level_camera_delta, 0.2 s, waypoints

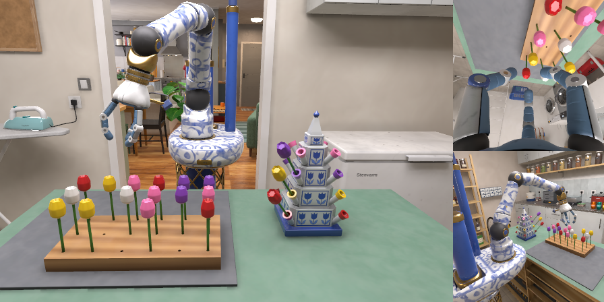R -270 182 727, -28 95 -12, -18 -17 -97, 45, tips 0 -30 146, 27 15 146, -26 15 146. Base. Camera 452, 0 28 96, 100 -1 0

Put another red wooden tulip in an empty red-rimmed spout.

R462534485503516509499t500500500i500499500m500500500 B500500500
